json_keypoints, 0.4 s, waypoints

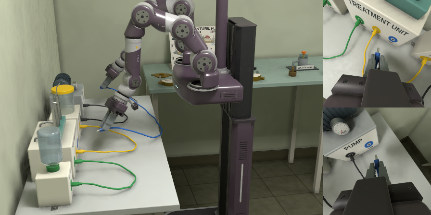R 475 -365 128, 57 -21 -79, -35 -94 0, 14. L 475 193 127, 55 20 -81, 34 -94 -1, 14. Base. Camera 431 1860 843, -11 -93 -36, -99 12 -2
{"right": {"points": [407.0, -339.4, 222.9, 481.3, -348.8, 127.5, 469.3, -381.0, 127.5]}, "left": {"points": [409.4, 168.5, 224.8, 480.7, 176.9, 127.1, 468.9, 209.2, 127.3]}, "base": [0.0, 0.0, 0.000]}

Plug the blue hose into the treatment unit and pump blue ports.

{"right": {"points": [445.7, -365.0, 173.1, 519.3, -355.7, 78.2, 518.8, -376.1, 78.0]}, "left": {"points": [451.0, 164.0, 176.1, 521.0, 154.1, 78.6, 520.8, 174.2, 78.5]}}
